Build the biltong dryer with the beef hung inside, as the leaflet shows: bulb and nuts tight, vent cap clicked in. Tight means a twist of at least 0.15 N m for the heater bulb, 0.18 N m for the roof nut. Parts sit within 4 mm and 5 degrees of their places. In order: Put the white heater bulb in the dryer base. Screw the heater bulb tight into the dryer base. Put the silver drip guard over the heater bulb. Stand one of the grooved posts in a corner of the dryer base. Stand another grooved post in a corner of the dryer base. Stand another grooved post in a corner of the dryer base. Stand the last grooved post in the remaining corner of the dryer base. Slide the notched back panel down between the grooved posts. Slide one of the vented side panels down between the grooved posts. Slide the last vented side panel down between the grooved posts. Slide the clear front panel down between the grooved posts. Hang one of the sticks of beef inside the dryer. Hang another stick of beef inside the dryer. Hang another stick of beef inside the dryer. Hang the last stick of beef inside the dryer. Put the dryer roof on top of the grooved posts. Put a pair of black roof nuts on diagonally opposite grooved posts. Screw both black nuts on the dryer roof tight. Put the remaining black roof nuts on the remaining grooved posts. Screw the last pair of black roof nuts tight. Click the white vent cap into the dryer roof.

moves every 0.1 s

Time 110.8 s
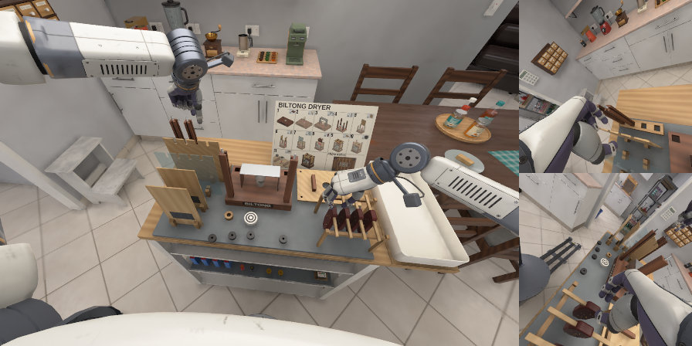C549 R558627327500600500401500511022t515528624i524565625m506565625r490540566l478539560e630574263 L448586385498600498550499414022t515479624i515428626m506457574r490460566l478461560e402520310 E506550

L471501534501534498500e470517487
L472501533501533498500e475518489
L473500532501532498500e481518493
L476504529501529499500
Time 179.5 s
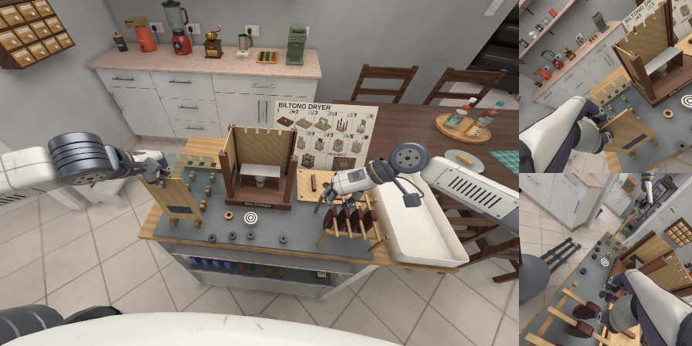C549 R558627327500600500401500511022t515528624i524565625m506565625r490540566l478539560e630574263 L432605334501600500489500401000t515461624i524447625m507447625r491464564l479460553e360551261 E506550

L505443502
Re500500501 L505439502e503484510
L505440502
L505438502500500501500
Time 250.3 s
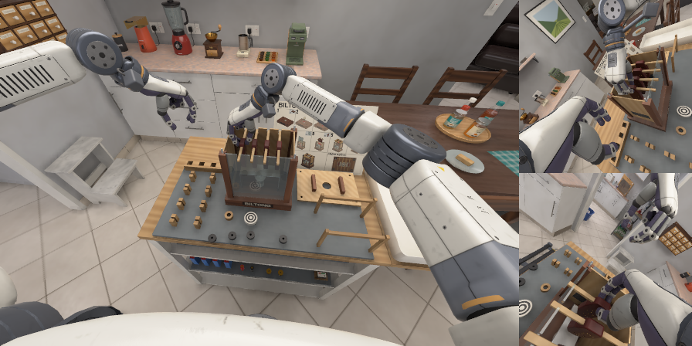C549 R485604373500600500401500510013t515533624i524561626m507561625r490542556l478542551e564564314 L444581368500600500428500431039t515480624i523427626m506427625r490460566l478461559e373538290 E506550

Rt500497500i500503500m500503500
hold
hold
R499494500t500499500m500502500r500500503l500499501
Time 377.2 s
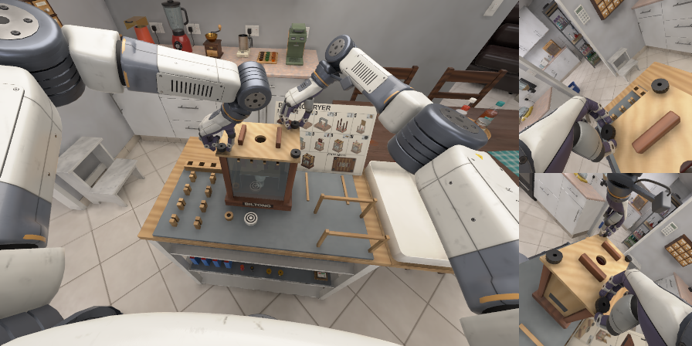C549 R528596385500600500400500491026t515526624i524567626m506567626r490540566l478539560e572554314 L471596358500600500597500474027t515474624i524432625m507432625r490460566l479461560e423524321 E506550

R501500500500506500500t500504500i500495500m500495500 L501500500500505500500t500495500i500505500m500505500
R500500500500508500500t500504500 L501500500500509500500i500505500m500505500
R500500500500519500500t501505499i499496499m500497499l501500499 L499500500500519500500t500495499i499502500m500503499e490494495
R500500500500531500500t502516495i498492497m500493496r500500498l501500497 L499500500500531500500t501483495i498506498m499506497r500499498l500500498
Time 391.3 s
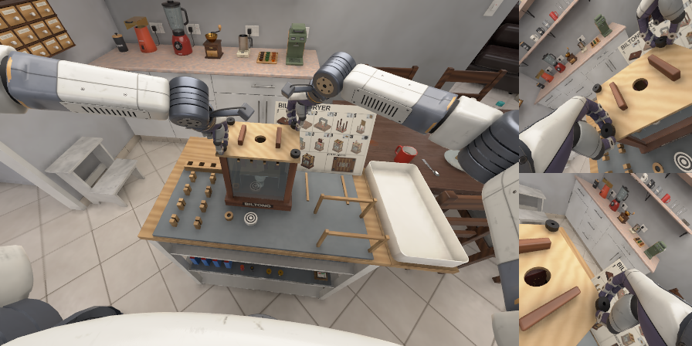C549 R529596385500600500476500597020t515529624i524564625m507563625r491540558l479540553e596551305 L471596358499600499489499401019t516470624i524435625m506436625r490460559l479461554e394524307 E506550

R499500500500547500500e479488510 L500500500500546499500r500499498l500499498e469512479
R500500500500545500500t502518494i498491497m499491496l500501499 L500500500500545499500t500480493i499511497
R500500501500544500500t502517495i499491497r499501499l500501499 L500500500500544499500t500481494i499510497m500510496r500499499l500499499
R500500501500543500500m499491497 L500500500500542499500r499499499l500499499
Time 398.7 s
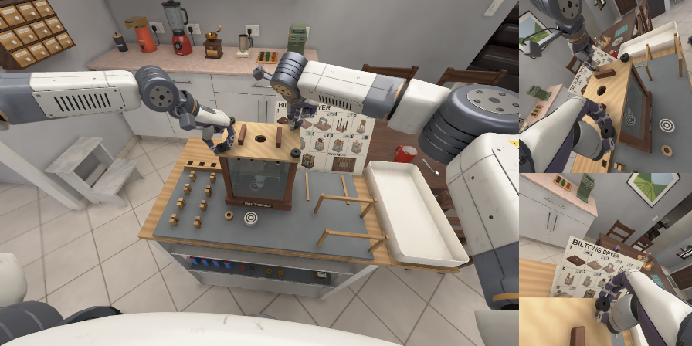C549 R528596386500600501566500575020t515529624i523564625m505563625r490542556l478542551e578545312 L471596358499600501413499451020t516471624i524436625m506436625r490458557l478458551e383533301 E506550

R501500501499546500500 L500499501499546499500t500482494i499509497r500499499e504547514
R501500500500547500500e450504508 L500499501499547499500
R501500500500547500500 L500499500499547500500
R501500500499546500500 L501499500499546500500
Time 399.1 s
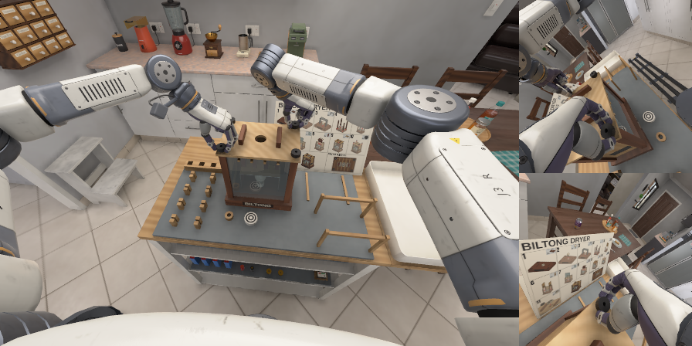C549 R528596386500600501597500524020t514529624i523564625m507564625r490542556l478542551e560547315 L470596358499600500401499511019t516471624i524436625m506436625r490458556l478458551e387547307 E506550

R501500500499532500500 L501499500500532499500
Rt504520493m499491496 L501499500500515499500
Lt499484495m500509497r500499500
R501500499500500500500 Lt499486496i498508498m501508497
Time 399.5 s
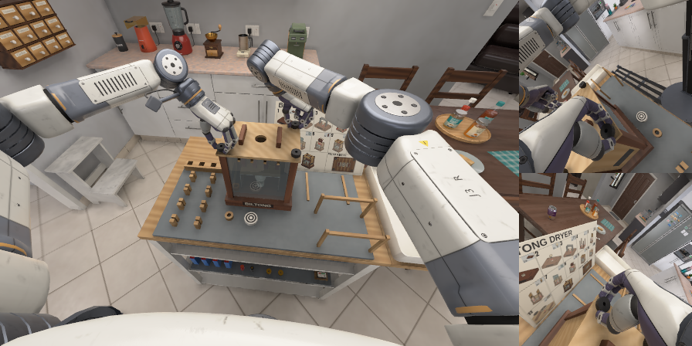C549 R529596386500600500600500503020t514529624i523564625m506563625r490542556l478542551e549548315 L471596358500600500405500531020t515471624i524436625m506436625r490457556l478458551e392549311 E506550

hold
Rt504522493i499490497m500491496 Li499507498
Rt503523493m500490496
hold
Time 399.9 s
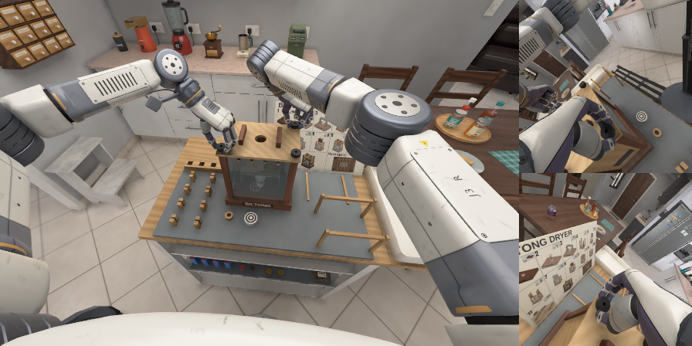C549 R528596385500600500600500503019t515529624i524564625m506563625r490542556l478542551e549549315 L471596358500600500405500531020t514471624i524437625m507436625r490457556l478458551e392549311 E506550

L501498499
hold
Rt503521493m500491496 Lt501484495m499508497
hold
hold
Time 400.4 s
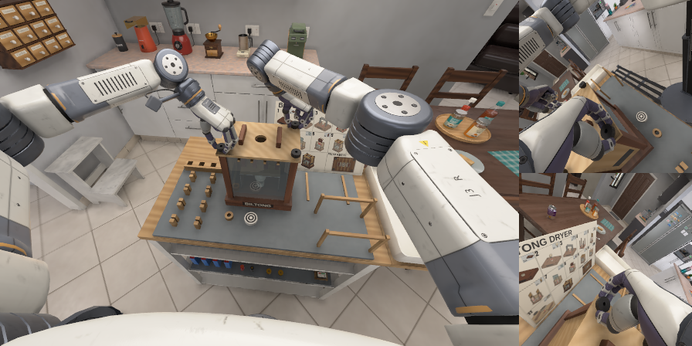C550 R529596385500600500600500503020t515529624i524564625m506563625r490542556l478542551e549549315 L471596358500600500405500531020t514471624i524437625m506436625r490457556l478458551e392549311 E506550

R501500500500498500500t502512497i499495499m500495498 L502498499500498500500t501491498i499504499m500505499
R501500500500493500500t500501500i500499500m500499500 L502498500500493500500t500499500i500501500m501500500
R501500500500482500500t500498500i500502500m500502500e525494501 L501499500500482501500t500502500i500498500m500498500
R501500500500470500500t500496500i500504500m500504500 L501499500500470501500t500503500i500496500m500496500
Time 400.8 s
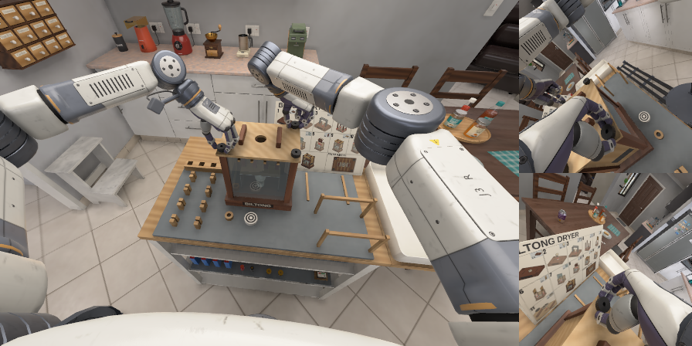C549 R529596386500600500598500518024t515526625i524565625m506565625r490542556l478542551e553548315 L471596358500600500401500516024t514474624i524435625m506434626r490457556l478458551e390548310 E506550

R500500500500459500500t500495500i500506500m500506500r500499502l500499501 L500500499500460500500t501505500i500493500m500494500r500501502l500501501
R500500499500453500500m500506500r500499504 L500500499500454500500i500494500m500495500r500503503l500502504e479485479
R500500499500452500500m500503500l501498505 L499500499500452500500t501502500r500501503l501503504
R500500499500455500500r500499506l501499504e546496490 L500499500500454499500r500501506l501501505
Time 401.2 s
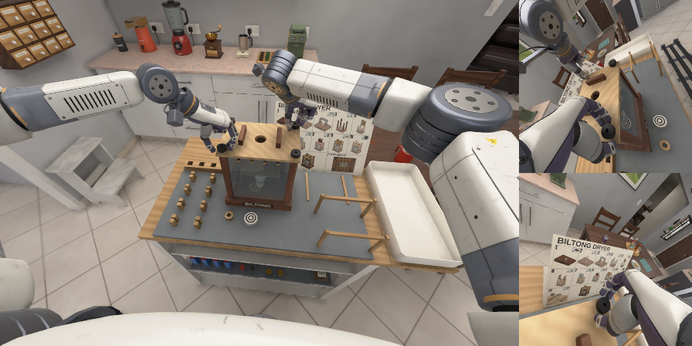C549 R529596386501600500570499571033t515522624i524571625m506571625r490541560l479540554e572546313 L471596358499600500409499458034t515478624i524429625m506429626r490459559l479461555e383543302 E506550

R500500500500457500500r500499505 L501500500500456499500l500500503
R500500501500457500500r500499505l500500502 L501500500500457500500r500501504l500501502e502480498
R500500501499456501500r500500502 L501500500500456500500l500500502
R501500500499456501500r500500502l500500502e534504486 L501500501500455500500r500500502
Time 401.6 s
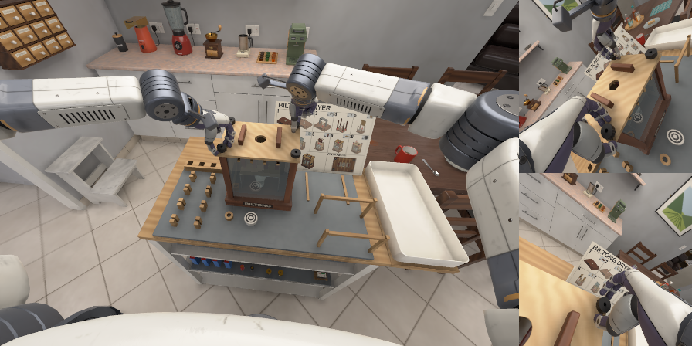C549 R528596385501600500520500598034t515522625i524571625m506571625r490540565l478539557e587546309 L471596357500600500447500415034t515477624i524429625m506429626r490460564l478461558e383537301 E506550

R501499500500454501500l500500502 L500500501500453500500
R500500500500452501500e524504488 L500500501500452501500l500500501e527486521
R500500501500452501500 L500500501500451501500
R501500502500453501500l501500501 L500500501500451501500
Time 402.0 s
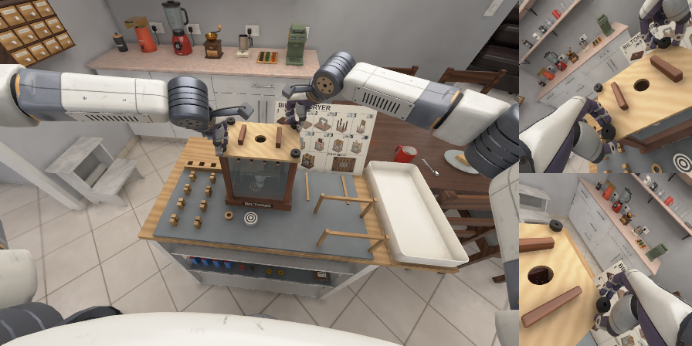C549 R528596385501600500458500591034t515522625i524571625m506571625r490540566l478539559e596548305 L471596358500600500508500400034t515477624i524429625m506429626r490460566l478461559e392532308 E506550

R501500502500454501500 L500501500500453501500e541492525
R500500501500453501500 L500501500499453501500
R499500501500452500500 L500500500499452501500
R500501501500453500500 L500501500499452501500e541498519
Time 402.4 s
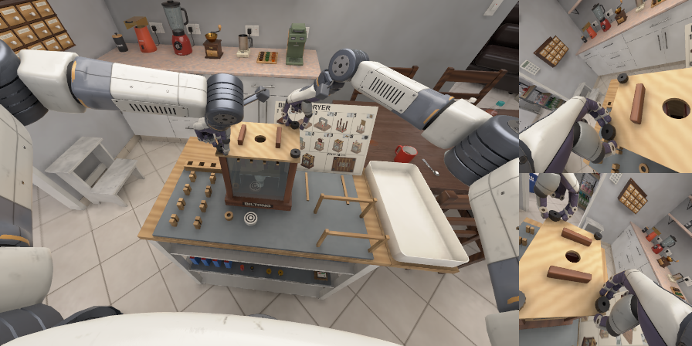C549 R528596386500600500413500549034t515522625i524571625m506571625r490540566l479539559e593555306 L471595358500600501565500424034t515477624i524429625m506429626r490459566l478461559e406530317 E506550

R499501500500455500500 L500501500499455501500e540488513
R500501500500457500500 L500501499499457501500e540479508
R500500500500461500500 L500499499500461500500e537475503
R499499500500473500500 L500499499500473500500
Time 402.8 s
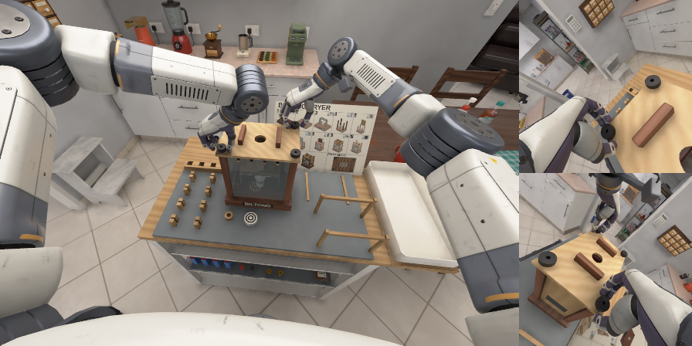C550 R528596386499600500400499496034t515522625i524571625m506571625r490540566l479539559e577555312 L471596357500600501595500469034t515477624i524429625m506429626r490459566l478461559e421524320 E506550

R499499499
R500499499500497499500
hold
hold
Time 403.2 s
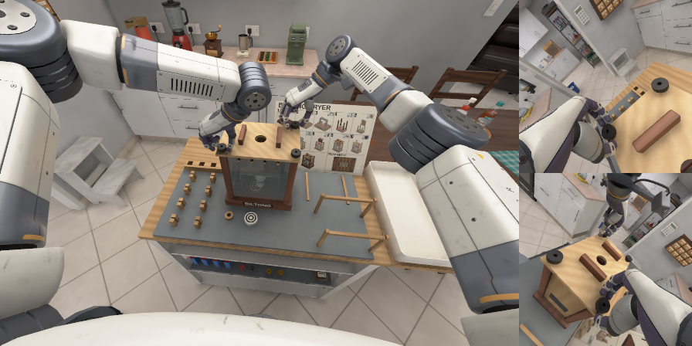C549 R528596385500600500400500490034t515522625i524571625m506571625r490540566l479539559e572554314 L471596358500600500597500474034t515477624i524429625m506429626r490459566l478461559e424522320 E506550

hold
hold
L500501501
hold
hold
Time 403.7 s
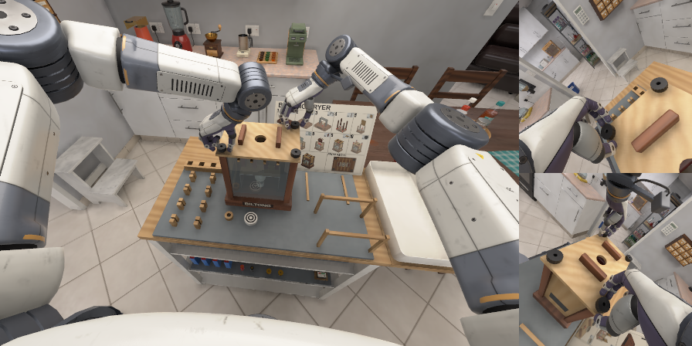C549 R528596385500600500400500491034t515522625i524571625m506571625r490540566l479539559e571554314 L471596358500600500597500474034t515477624i524429625m506429626r490459566l478461559e424523320 E506550

L500500500
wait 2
R500500500500501500500t500506500i500495500m500496500 Lt500495500i499505500m500506500
R500500500500502500500 L500500500500502500500
R500500500500504500500i500495500m500496500 L500500500500504500500t500495500i500505500m500506499
R500500500500506500500t500505500i500495500m500495500 L500500500500506500500t500495500i500505500m500505499e498495498
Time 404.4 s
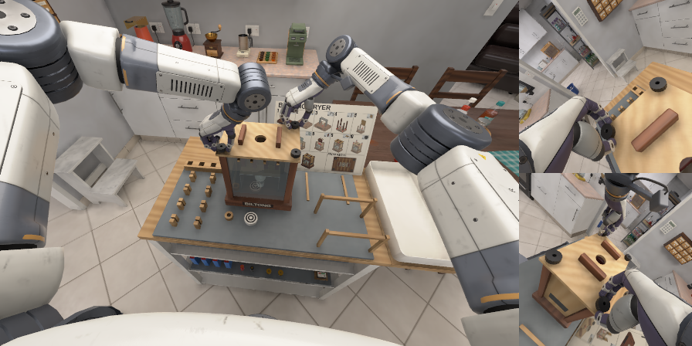C549 R529596385500600500400500493025t515527625i524566626m506567625r490540566l479539559e573554313 L471596358500600500596500472024t515473625i524433625m506434626r490459566l478461559e424523320 E506550

R500500500500513500500t501500500i500498500 L500500500500512500500t500501500i500505500m500501500
R500500500500524500500t501501500m500501500 L500500500500524500500t500492498i499503499m500504499
R500501500501535500500t501512496i499495498m500497498r500500499l500500499 L500500500500536500500t501482494i499506497m500508496r500500497l501500497
R501501500501544500500t503522493i498490497m500492497r500500497l500500497 L500500499500545500500t501480494e468495486
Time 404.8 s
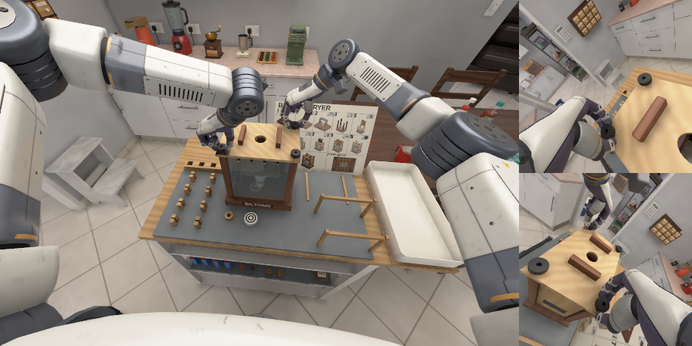C549 R528596386501600500402501521022t514528625i524565626m506565625r490540566l479539559e584557310 L471596358500600500584500446021t516472624i523436625m506436625r490459565l479461559e419521318 E506550

R500500499500549501500t504526491i498487496m499489496 L499499499500549500500i499508498m499509497
R499499499500550501500t505525491i497485496m499489496r500500497l501500497 L499499499500549500500t501481494i499509498m499511496r500500497l501499498
R498500499500548501500i497485495r500500497l501500498 L499499500500548500500t501478492i498511497m499512495l501499498e458504480
R499500500500548500500t504523492i497486495m500491496r500500497l500500498 L499500501500548499500t501474491i498513496m500514494r500500497l500500498
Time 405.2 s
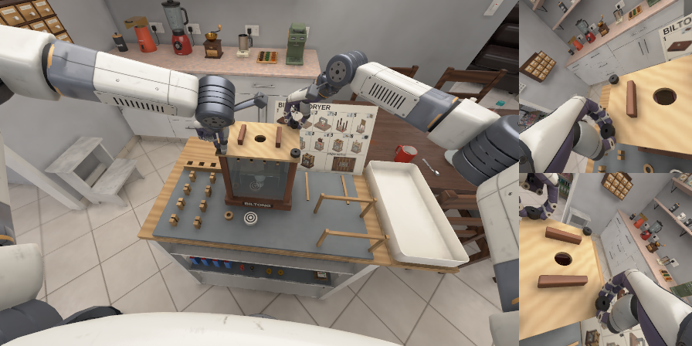C549 R529596385501600500435500576019t514530624i524565626m506563624r490540562l479540556e596553304 L471596358499600500534500406020t516471624i524436625m506436625r491460561l479460555e404521312 E506550

R499500500500548500500t504522493i498487496m500492497r500500497l500500498 L499499500500548499500r499500497l500500498e460509477
R499500500500550500500t505521493i498488496m500493497r500500497l500500498 L499499500500548499500t501475491m500513495l500500498
R499500501501548500500t505520493l500501498 L499499500500547499500t500476491i498511496m500512495r500499497l500499498
R500500501500546500500t505519494i498489497r500501498l500501498 L500500500500545499500t500478492r500499498l500499498e474512482
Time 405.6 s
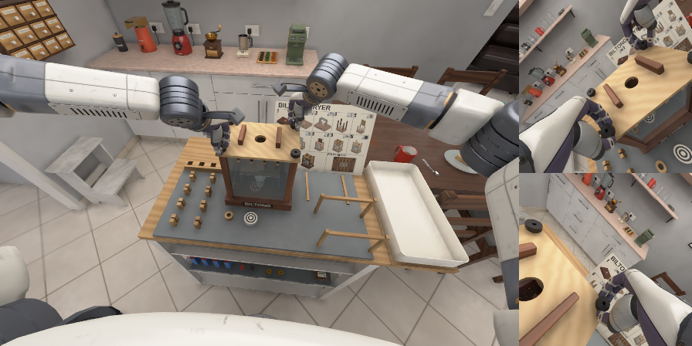C549 R529596385500600500493500600019t513530624i524564625m506563624r490540559l479540553e594547306 L471596358499600500472499404019t516470624i524436625m506436625r490460558l479460553e389525303 E506550

R499500501500544500500m500494498r500501498 L500500500500544499500t500480493i499510497m500511496
R499500501500543500500t505519494i498490497l500501499 L500499501500541499500r500499499l500499499
R500500501500542500500r499501499l500501499 L500499502500540499500
R500500501499541500500t505518495 L500499502500540499500t500481494i498509498r500498499e492532503
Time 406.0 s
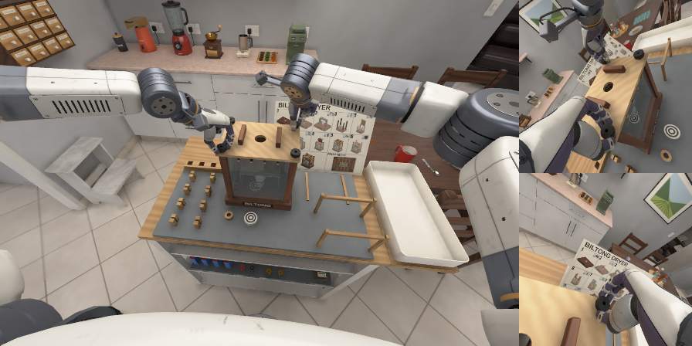C549 R528596385500600501547499588020t514529624i524564626m506563625r490541557l478541551e582546311 L471596358499600500425499434019t515471624i524436625m506436626r490458556l478459551e384530300 E506550

R500500501499543500500 L500499502500543499500t500484495i498507498m500509496e496545509
R500500501499546500500m500495498r500501499 L500500501499545500500t500483495m500510496e503549514
R500500501499548500500t504518495 L500500501500548500500
R500500501499548500500r500502499 L500500501500548500500
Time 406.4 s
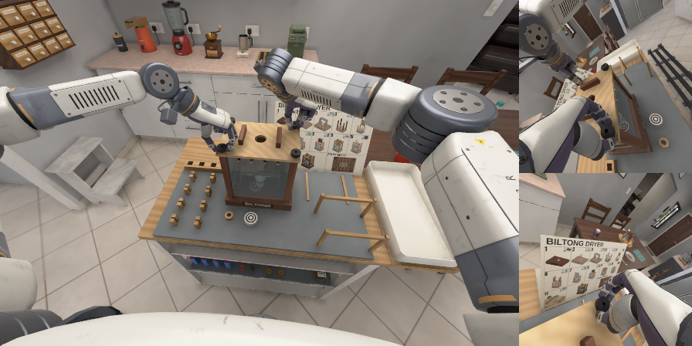C549 R529596386500600501588500547020t514529624i524564625m506563625r490542556l478542551e566547315 L471596358499600500401499486020t515471624i523436625m507436626r490457556l478458551e385546305 E506550

R500500501499547500500i499491497 L500500501500547499500t500487496i500505498m499507497
R500500500499534499500 L500500500499533500500t500488497
R500500499499517499500 L500500500500517500500
R501500499 Lt500486496i499506499m500508497
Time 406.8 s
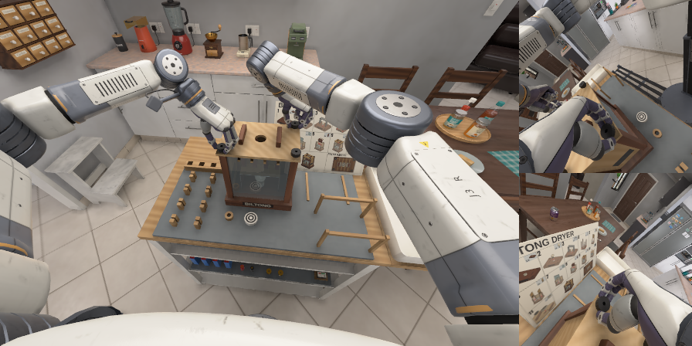C550 R528596386501600501600499504020t513529624i524564625m506564625r490543556l478542551e549549315 L471596358500600500405500531020t515471624i524436625m506436625r490457556l478458551e392550311 E506550

Lt500485496
hold
Rt504511497i499495498m500497498 L500500500499499500500t500491498i499504499m500505498
R501500500499497501500t501502500i500499500m500499500 L500500500499496500500t500498500i500501500m500501500
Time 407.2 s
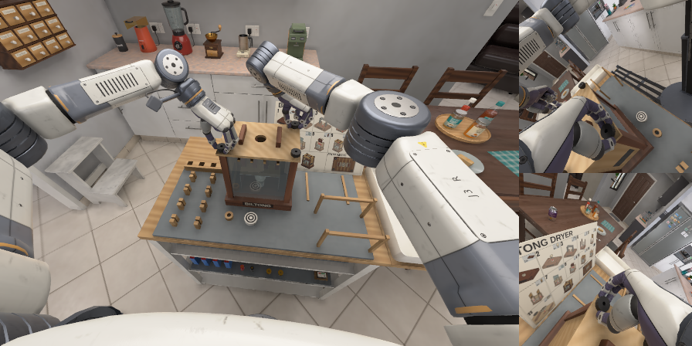C549 R528596386501600501600499504020t513529624i524564625m506564625r490543556l478542551e548549315 L471596358500600500405500531020t515471624i524436625m506436625r490457556l478458551e392550311 E506550

R501500499499490501500t500498500i500502500m500502500e515495502 L501500500500490500500t500502500i500498500m500498500
R501500499499479501500t500496500i500504500m500504500 L501500500500478501500t500504500i500496500m500496500
R501500499499467500500t500494500i500506500m500507500r500499501l500499501 L500500500500467501500t500505500i500494500m500494500r500501501l500501501e480491483
R501500500499458500500t502495500m500506500r500500503 L500500500500457500500t500505500i500495500m500495500r500501502e477482478
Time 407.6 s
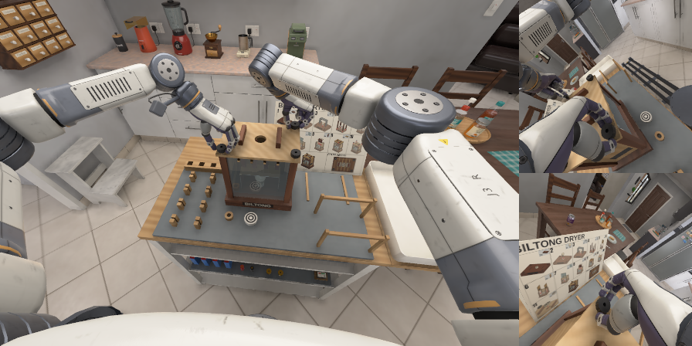C550 R529597386500600501596499529029t513524624i525568625m506568625r490543556l478541551e559548315 L471597358499600499400499506029t515475625i524432625m506432626r490457556l478459551e388549307 E506550

R500500499500453500500t502498500i499503500m500503501r500499504l501498505 L500499499501453500500t500502500r500502506l501502505
R500501498500453500500r500497505l501499504e550495491 L500499499501453500500r500501504l501501504
R500499499500455501500m501500500r500498506l501498504 L501498499501454499500l501502504
R500500500499457501500r500500503l500500504 L501500500500457499500r500502503l501501503
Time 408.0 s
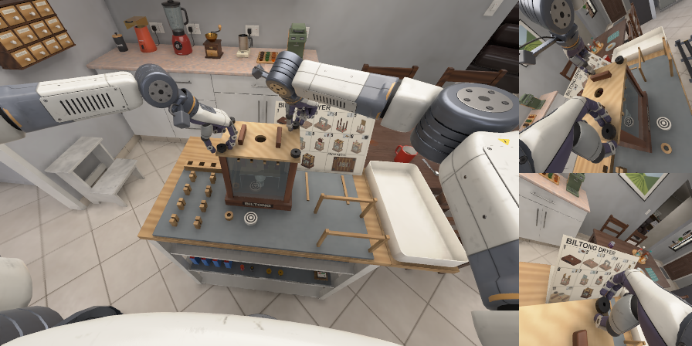C549 R528596386501600501561499579034t515522624i524571625m506571625r490540562l479539556e577545312 L471596358499600500415499447034t515477625i524429625m506429626r490459561l479461556e382540301 E506550

R500500501499457501500r500501503 L500501500500457500500r500502503e504483500
R500500501500456500500r500500502l500500502 L500501501500456500500r500501503l500500502
R501500500500455500500 L501500501500454500500e516484512
R501500500500453501500r500499501e527505488 L501500500500452500500r500499502l500500501
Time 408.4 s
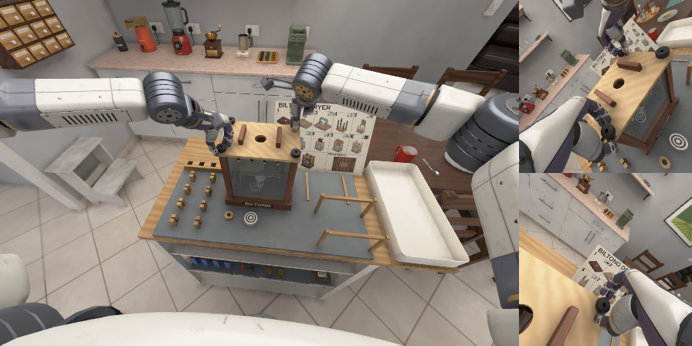C549 R528596385501600500508500600034t515522624i524571625m507571625r490541565l478539559e591547307 L471596357500600500458500409034t515477625i524429625m506429626r491461564l479462558e385535302 E506550

R500500500499450501500e522504489 L500499501500449501500l500499501
R501500501500451501500 L500500501500449501500
R500500501500453501500 L501499501500451501500
R501501502500454501500 L500501501500452501500e541493525
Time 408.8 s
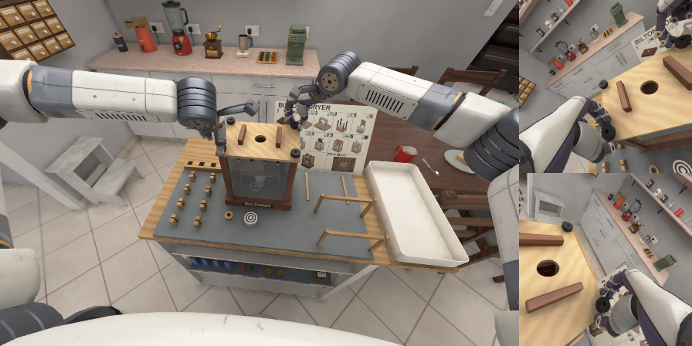C549 R529596385501600500446500584034t515522624i524571625m507571625r490540566l478539559e597550304 L471596358501600500522500403034t515477625i524429625m506429626r491460566l479461559e397531311 E506550

R500501501500453501500 L500501501499453501500
R500500501500452500500 L499501500499452501500
R499500500500454500500 L500501499499453501500e539494516
R499500501500456500500 L500500499499455501500e541484511
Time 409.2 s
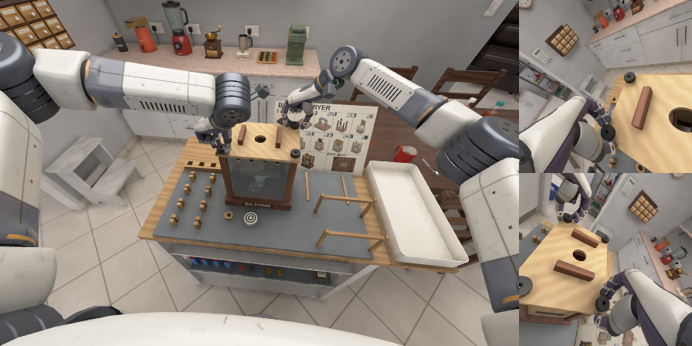C549 R529596386500600500407500537034t515522624i524571625m507571625r490540566l478539559e589556308 L471596358500600500576500434034t515477625i524429625m506429626r491460566l479461559e412530319 E506550

R499501500500459500500 L500500500499459501500e537479506
R500500500500465500500 L501499500500465500500e530484504
R499499499500478500500 L500499499500479500500
hold
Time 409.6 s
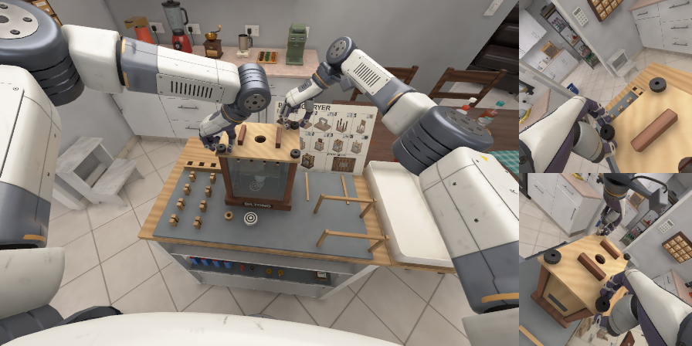C550 R528596385499600500400499492034t515522624i524571625m507571625r490540566l478539559e572555313 L471596358500600501597500475034t515477625i524429625m506429626r491460566l479461559e423524320 E506550

hold
L501500500
hold
hold
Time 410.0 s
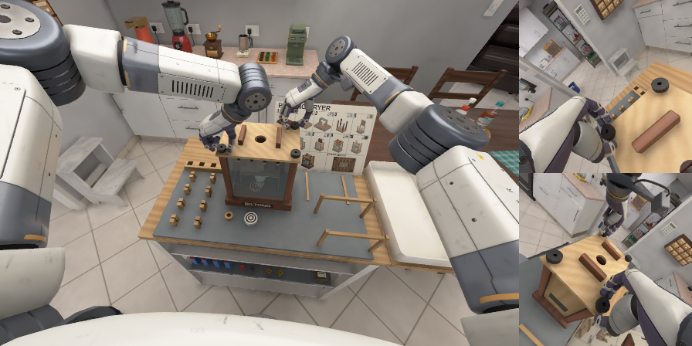C549 R528596385500600500400500491034t515522624i524571625m507571625r490540566l478539559e572554314 L471596358500600500597500475034t515477625i524429625m506429626r491460566l479461559e424524321 E506550

Rt500505500i500491500m500491500 Lt500494500i500505500m500506500
R500500500500502500500i500490500m500490500 L500500500500502500500
R500500500500504500500t500505500i500495500m500495500 L500500499500504500500t500494500i500506500m500506500
R500500499500506500500t500501500i500499500 L500500499500506500500t500499500i500506500m500506500
